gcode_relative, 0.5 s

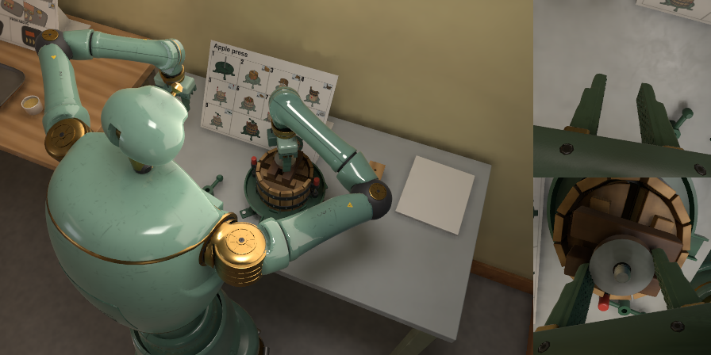R 430 -116 986, 0 -1 -100, -74 -67 0, 56. L 440 276 938, 0 0 -100, 21 -98 0, 31. Base. Camera -188 -516 2015, 44 33 -84, 58 -82 -2

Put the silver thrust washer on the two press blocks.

T1 G91 G1 X0.7 Y0.3 Z-3.5 A0.0 B0.0 C0.0 S46.0
